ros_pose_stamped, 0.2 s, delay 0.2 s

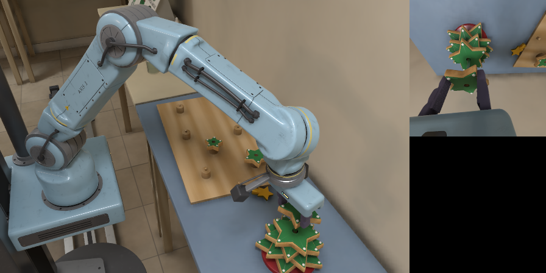R 480 -404 167, 16 3 -99, -21 98 0, 50. Camera 169 -785 719, 27 72 -64, 94 -35 0
pose: {position: {x: 0.4803, y: -0.4041, z: 0.1669}, orientation: {x: -0.105, y: 0.991, z: 0.008, w: 0.083}}
gripper: {position: 0.0505}

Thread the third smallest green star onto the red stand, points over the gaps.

pose: {position: {x: 0.4808, y: -0.4042, z: 0.1404}, orientation: {x: -0.105, y: 0.991, z: 0.008, w: 0.083}}
gripper: {position: 0.0479}
